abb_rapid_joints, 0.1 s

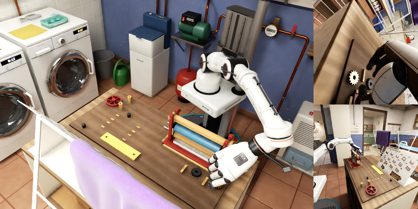R joints -56 58 36 -76 104 22, 602 509 57, -3 -42 -91, 100 -8 0, 29, tips 23 32 156, 24 101 157, 9 62 106, -14 57 94, -31 56 84. Torso joints 385. Base. Camera 1182 786 909, -51 -57 -64, -76 65 2
MoveAbsJ [-55.6,58.2,36.3,-76.4,104.1,22.2], vmax, fine, tool0;
g_MoveTo 28.5;
Set_thumb [23.2,31.7,156.0];
Set_index [23.5,101.4,157.5];
Set_middle [8.7,61.7,105.5];
Set_ring [-14.1,56.9,93.6];
Set_little [-30.6,55.6,84.2];
Set_torso [385.2];
Set_base [0.0,0.0,0.0];

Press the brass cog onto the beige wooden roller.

MoveAbsJ [-55.7,58.1,38.1,-75.8,102.5,24.1], vmax, fine, tool0;
g_MoveTo 28.6;
Set_thumb [23.2,31.6,155.9];
Set_index [23.5,101.6,157.5];
Set_middle [8.8,61.7,105.6];
Set_ring [-14.0,57.2,93.5];
Set_little [-30.3,55.6,84.3];
Set_base [0.0,-0.1,0.0];
